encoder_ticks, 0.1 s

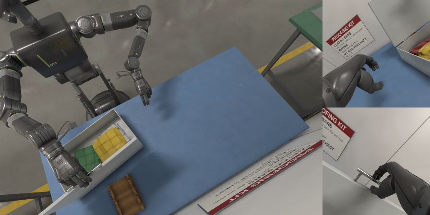R joints 95 7 -67 44 45 -50 31, 764 -45 1292, 49 9 -87, 85 16 50, 24, tips 15 28 124, 23 67 125, 7 68 125, -10 40 66, -21 39 59. L joints 61 80 -76 125 26 -44 73, 469 315 1038, 34 -9 -94, -94 0 -34, 42, tips 15 -18 124, 24 -76 125, 6 -75 125, -10 -40 66, -21 -39 60. Torso joints 391. Base. Camera 943 236 2019, -36 14 -92, 49 87 -6
3131,2128,1291,2547,2562,1484,2400,24,15,28,124,23,67,125,7,68,125,-10,40,66,-21,39,59,2737,2956,1184,3465,2339,1547,2877,42,15,-18,124,24,-76,125,6,-75,125,-10,-40,66,-21,-39,60,391,0,0,2048

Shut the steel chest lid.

3129,2124,1291,2540,2561,1489,2399,24,15,26,124,23,67,125,7,68,125,-10,40,66,-21,39,60,2737,2956,1184,3465,2339,1547,2877,42,15,-19,124,24,-76,125,6,-76,125,-10,-40,66,-22,-39,60,391,0,0,2048
